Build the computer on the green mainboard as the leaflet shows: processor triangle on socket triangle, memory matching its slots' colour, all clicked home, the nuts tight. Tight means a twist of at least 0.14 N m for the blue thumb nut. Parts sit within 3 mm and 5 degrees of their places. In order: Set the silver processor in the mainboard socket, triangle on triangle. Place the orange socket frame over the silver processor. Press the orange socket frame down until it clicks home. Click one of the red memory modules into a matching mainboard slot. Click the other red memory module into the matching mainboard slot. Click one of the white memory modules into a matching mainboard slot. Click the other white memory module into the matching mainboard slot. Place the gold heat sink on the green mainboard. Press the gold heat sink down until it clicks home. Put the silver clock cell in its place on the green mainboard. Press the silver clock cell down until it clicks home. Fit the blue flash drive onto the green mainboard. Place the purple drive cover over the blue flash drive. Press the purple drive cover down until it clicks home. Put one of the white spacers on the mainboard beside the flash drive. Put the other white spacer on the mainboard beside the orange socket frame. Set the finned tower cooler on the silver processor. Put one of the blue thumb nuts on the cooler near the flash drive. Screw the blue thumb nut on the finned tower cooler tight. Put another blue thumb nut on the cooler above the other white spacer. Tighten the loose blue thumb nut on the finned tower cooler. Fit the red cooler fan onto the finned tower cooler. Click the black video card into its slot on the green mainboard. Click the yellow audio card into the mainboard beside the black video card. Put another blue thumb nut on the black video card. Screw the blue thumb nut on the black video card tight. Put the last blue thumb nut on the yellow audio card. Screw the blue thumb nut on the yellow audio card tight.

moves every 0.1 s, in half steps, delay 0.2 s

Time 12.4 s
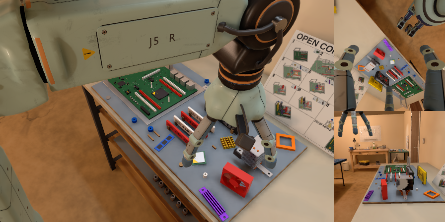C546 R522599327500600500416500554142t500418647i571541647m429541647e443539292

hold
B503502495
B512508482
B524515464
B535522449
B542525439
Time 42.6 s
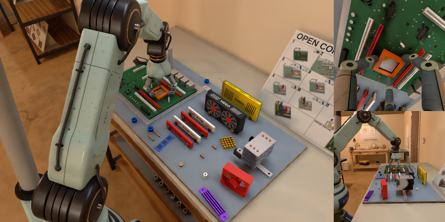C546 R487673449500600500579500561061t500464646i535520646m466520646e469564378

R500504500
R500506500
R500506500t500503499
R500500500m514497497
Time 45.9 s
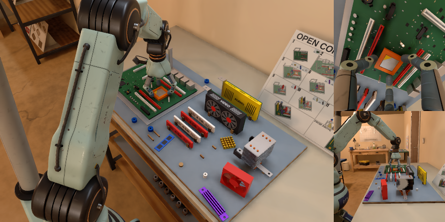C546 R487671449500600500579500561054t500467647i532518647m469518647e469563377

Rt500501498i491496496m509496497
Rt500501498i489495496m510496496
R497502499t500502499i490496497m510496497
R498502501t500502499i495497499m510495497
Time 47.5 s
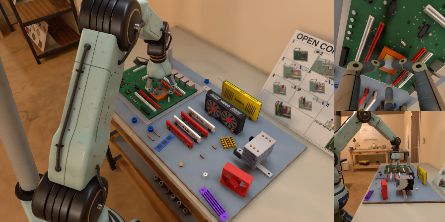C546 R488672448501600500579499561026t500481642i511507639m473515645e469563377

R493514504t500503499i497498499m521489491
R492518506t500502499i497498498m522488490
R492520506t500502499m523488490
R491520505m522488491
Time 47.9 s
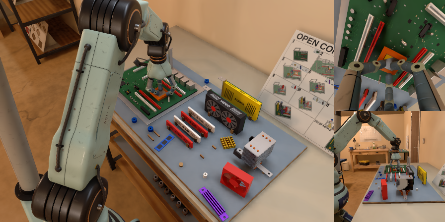C546 R488673448501600500579499561021t500484640i508505638m474514644e469563378

R489522505t500496502i504502502m517492494
Rt500492504i508504505m513494497
R499502503500500500500t500488505i512507506m507497499
Rt500484507i514508506m502500502
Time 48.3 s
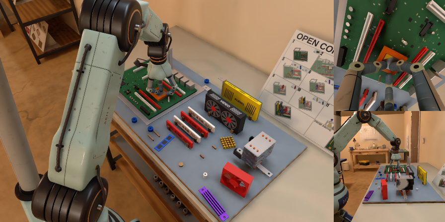C546 R488674448502600500579499561020t500486639i510505639m475513643e469564378

Rt500486505i512508504m499502501
Rt500489504i509506503m500502500
Rt500493503i505503502m502501499
Ri503502502m504500500
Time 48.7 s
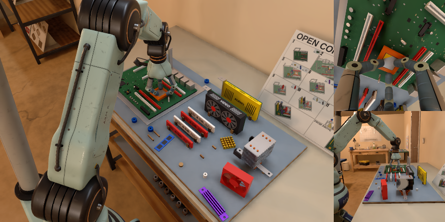C546 R488673448502600500579499561032t500478642i519511643m474513645e469563377

Rt500495502i502501501m505499499
R496506502i501501501m506499499
R496502502t500496502i500500501m507498498
R498500501t500497502i498500500m508497498
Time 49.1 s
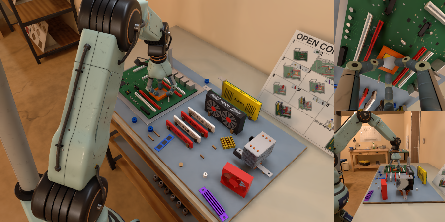C546 R488673448502600500579499561033t500478642i519511643m474513645e469563377

R498498501t500498501i497499499m509497497
R497500499t500499501i497499499m510496497
R496506502t500501500i497498499m511496496
R496508502i497498499m512495495
R496510502t500501500i496498498m512494495
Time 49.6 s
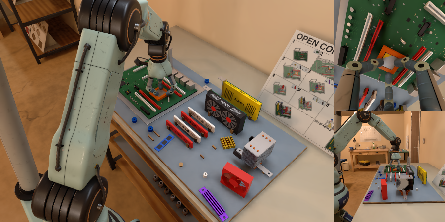C546 R488672448502600500580499561030t500478643i517510642m475513645e469563377

R496514502i496498498m513494494
R497516504t500502499i496498498m514493494
R497520504t500503499m515492493
R497522504i497498499m516492493
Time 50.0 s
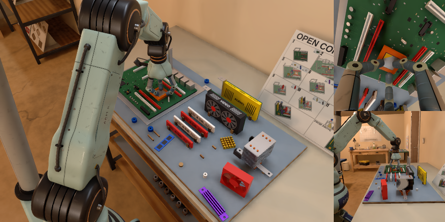C546 R488673448502600500580499561026t500479642i513508640m476513644e469563377

R497524504t500504499i497498499m517491493
R497528504t500505499i497498498m518490492
R497530504
R498532505t500505499i497498498m520488491
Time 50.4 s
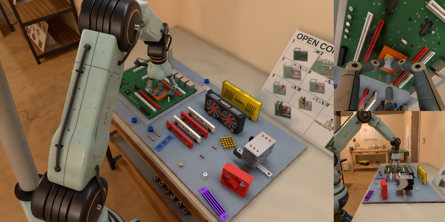C546 R488673448502600499580499560023t500480641i509505639m476514644e469564378

Rt500506499m521487491
R500502504500500500500i497498499m522487490
Rt500507498i497498498m523486489
Rt500509496m523486487
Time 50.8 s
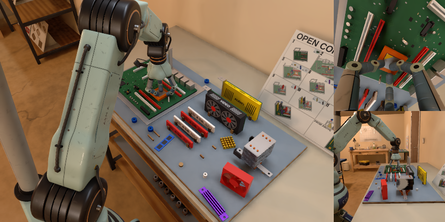C546 R488673448502600498580499560020t500480641i506503637m476514644e469564378

Rt500510495i497499498m524487486
R498506505
Rt500511495i498499499m525486485
Rt500512495i498498499m526485485
R503506501503498501500t500513494i497498498m527485484
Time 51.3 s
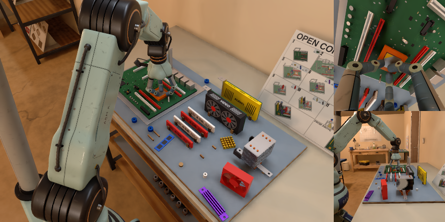C546 R488673447502600499580499560017t500480641i502502635m477513644e469563378

R509506495t500512495i499499500m526485485
R508504498t500509496i502501502m522489487
Rt500506498i506503504m516492491
R505504504t500502499i509505505m511495494
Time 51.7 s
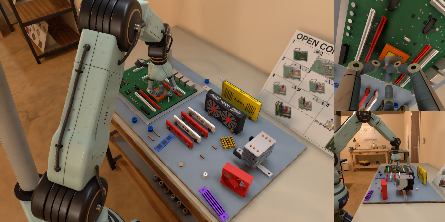C546 R489673446501600499580500560011t500481641i501501634m482509643e470563377

Rt500499500i510506505m507497496
R505504504t500496502i512507506m502501499
R504486503t500496502
R504466495t500501500i500500499m507499496
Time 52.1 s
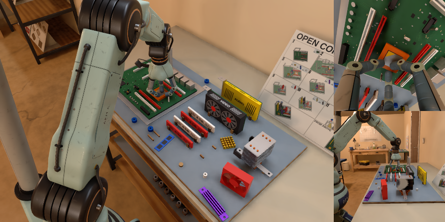C546 R489673446501600499580500561022t500479642i514508641m482508642e470563377

R508462476t500518493i481489489m521489489
R513470455t500520492i479488487m521488488
R515482450t500492505i508505506m491505507
R510492470t500484508i517511510m483511510
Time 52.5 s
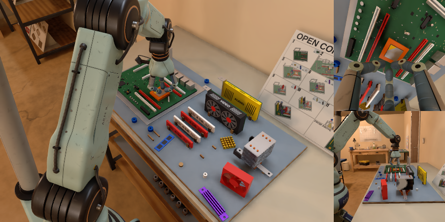C546 R492666440502600500579499561000t500490639i506502637m494502636e469558370

hold
hold
R500500500500500500500
hold
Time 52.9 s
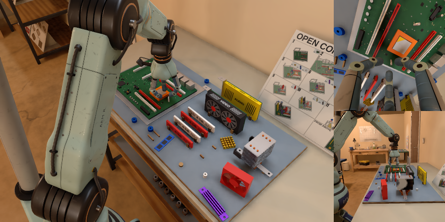C546 R492665438502600500579499561034t500475647i522512646m478512646e469556368

R503500492t500505500i496498500m503498500
R506502477t500505500
R514502452t500505500i495498500m504498500
R523500421t500502499i497499499
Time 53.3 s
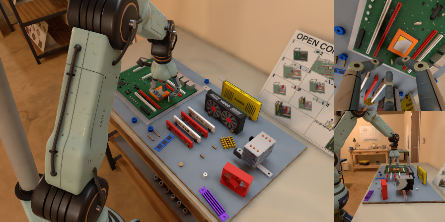C546 R493666434502600500579499561028t500479646i519511647m480511646e469555366

R529500398501500502500t500508497i489494495m510494496
R531500390t500501499i498499499m502499499
R533502393498498501500t500506498i492495497m508496497
R529502402t500496502i505503503m496502503
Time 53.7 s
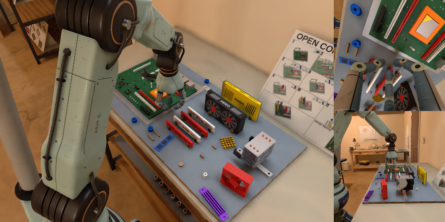C546 R500666412501600501579499561016t500483645i513508644m486508644e469548353

R523502421498500501500m496502502
R515502445
R508500471
R503500489
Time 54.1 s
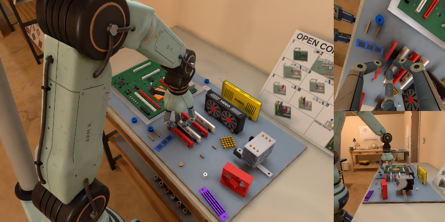C546 R504666398500600501579499561022t500481646i516510647m483509646e467545344

hold
hold
R500500500
hold
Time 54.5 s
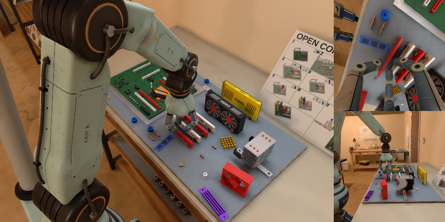C546 R504666396500600500579500561024t500480647i517510647m482510646e467545343

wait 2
R499508503500498500500
R497518504
R499522503498498501500
R500522500
R500516500
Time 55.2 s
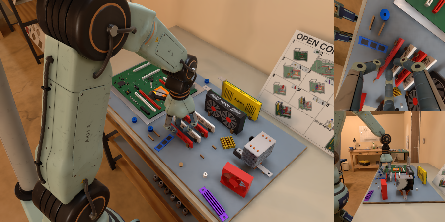C546 R504670397500600500578501563024t500480647i517510647m482510646e468546346

R500510500
hold
hold
hold
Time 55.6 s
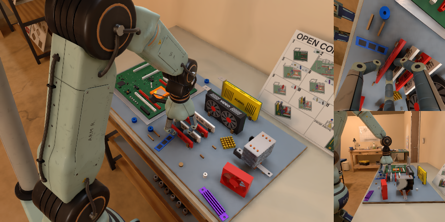C546 R504672396500600500578501563024t500480647i517510647m482510646e469546347

Rt500505500i495497500m504498500
hold
Rt500505500i495497500
Rt500505500i495497499m504498500
Rt500505500i495497499m504498500
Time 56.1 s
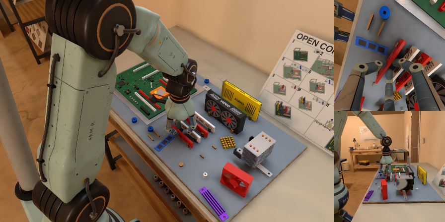C546 R504672396500600500578500563014t500485647i513507647m486508646e469546347

Rt500501500i495497500m504498500
Rt500499500i495497500m499500500
Rt500499499i495496499
Rt500502499m501499500
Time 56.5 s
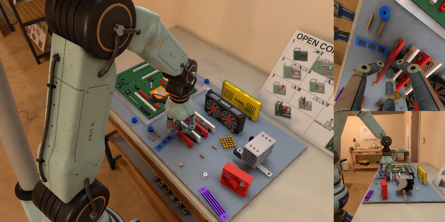C546 R504671396500600500578500563010t500485647i509506648m488507647e469546347

Rt500509496i491494494m509495495
Rt500515494i485490489m517491491
Rt500518491i480487485m520488487
Rt500517491i482487486m516489489
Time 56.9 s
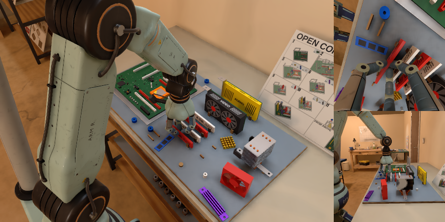C546 R504672396500600500578500563004t500487647i505505646m492506645e469546347

hold
hold
R500486500
R500474500
R498470501
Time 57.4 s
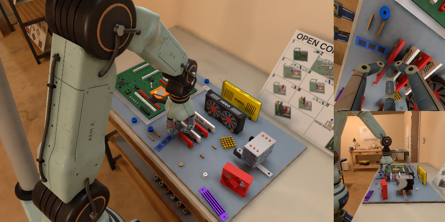C546 R504671396500600499578501563002t500488647i505505646m494505644e469546346

R498472505
R489476522
R473482540
R458490564
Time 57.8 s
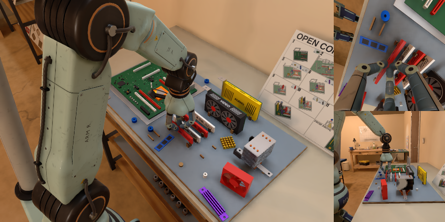C546 R503665398500600500578500562002t500488647i505505646m494505644e466545344

R450494582
R447496590
R445498591
R444500589
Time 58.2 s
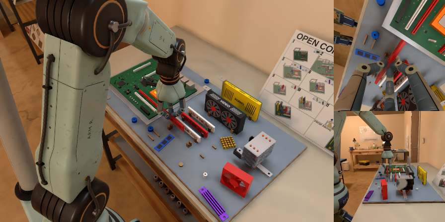C546 R494663412500600499578500563002t500488647i505505646m494505644e466547352

R446500588
R453500580
R460502567
R471502549
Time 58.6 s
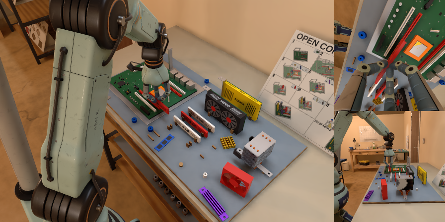C546 R482663432500600499578500563002t500488647i505505646m494505644e465552363

R482500527
R493500513
hold
R500500500
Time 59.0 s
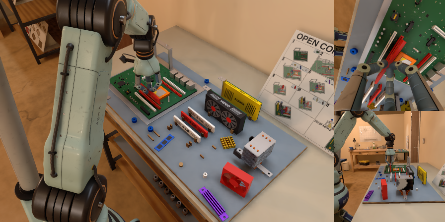C546 R477663441500600499578500563002t500488647i505505646m494505644e464555368

hold
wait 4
R500502500
R498506501
R498508501
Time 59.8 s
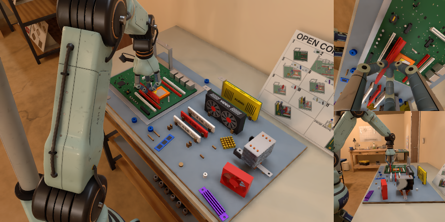C546 R477663441500600500578500563002t500488647i505505646m494505644e464555368

R500510500
R500510500
R500508500
R500508500
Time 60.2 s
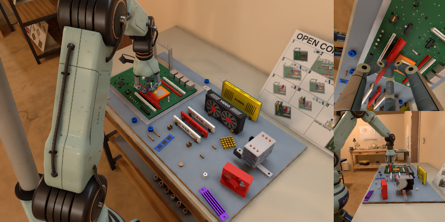C546 R476665441500600500578500563002t500488647i505505646m494505644e464556369

R500508500502500499500
R500508500
R500508500
R500508500
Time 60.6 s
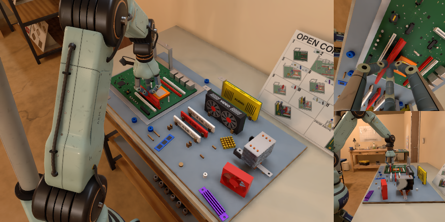C546 R476667441500600500578500563002t500488647i505505646m494505644e464556370

R500508500
R500510500
R499510498
R499512498
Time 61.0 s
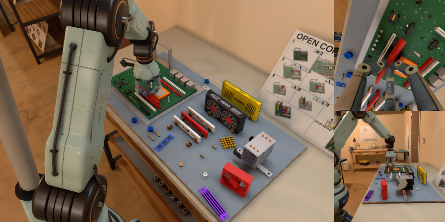C546 R477668442500600500578500563002t500488646i505506646m494506644e464556371

R500516500
R500518500
R499520498
R499522498
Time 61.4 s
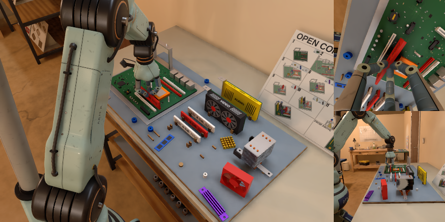C546 R477669442500600501578499563002t500489646i505506646m494506644e464557371

hold
R499522498
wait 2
R500510500t500508496i491493494m508494495
R499502498t500499500i499500500m501500500
R499502498t500498500i502501500m498501500
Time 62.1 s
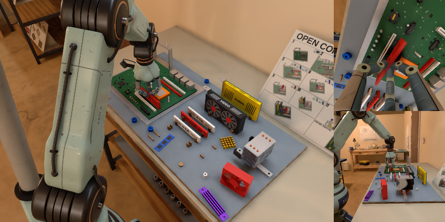C546 R477669442500600501578499563002t500489646i505506646m494506644e464557371

Rt500496500i503501500m497501500
R500502500i503501499
hold
Rt500501500
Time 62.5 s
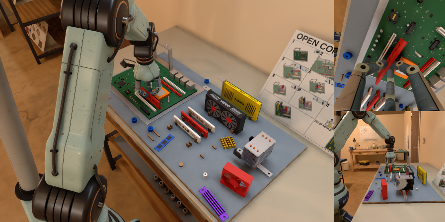C546 R477669441500600500578500563008t500486646i507508646m492508645e464557371

Rt500501500m499500500
hold
hold
R500490500t500496501i507502501m495501501
R500480500t500495501i508502501m494501502
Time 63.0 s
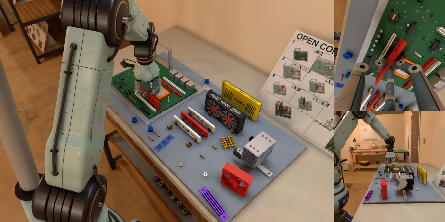C546 R477669441500600500578500563011t500485646i509509645m490509645e464557371

R502476499i507501501m494501502
R504476495m496501501
R519482484t500499500
R538488469i501500500
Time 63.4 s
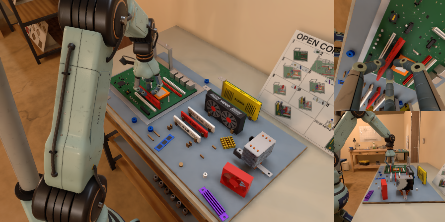C546 R477664441500600500578500563022t500481647i516510646m484510647e464555368

R558492450m499500500
R576498437
R582502431
R583504429
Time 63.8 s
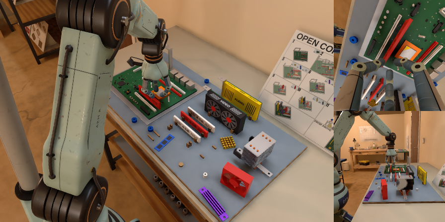C546 R489663431500600501578500563023t500480647i517510647m483510647e467552361

R582508431
R580510432
R572510439
R561508449
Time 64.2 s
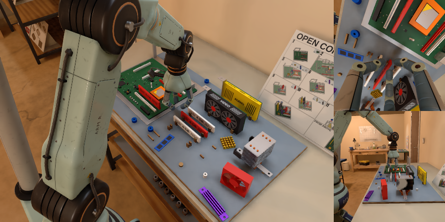C546 R509664414500600501578500563023t500480647i517510647m483510647e472550354

R543508465
R527506477
R512504489
hold
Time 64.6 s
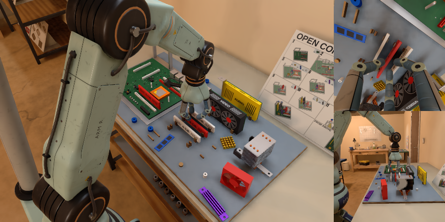C546 R517666407500600501578500563023t500480647i517510647m483510647e475550352

hold
hold
hold
hold
hold
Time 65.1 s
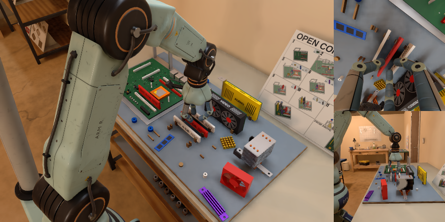C546 R517666407500600500578500563023t500480647i517510647m483510647e475550352

R498508501
R499516503
R499522503
R500524500
R500518500
R500510500
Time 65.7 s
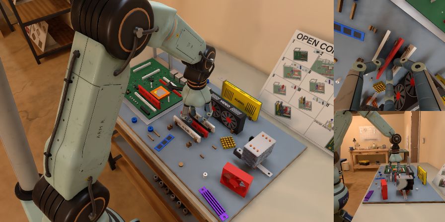C546 R517670407500600500578500563023t500480647i517510647m483510647e476552354

hold
hold
hold
Rt500505500i496497500m504497500
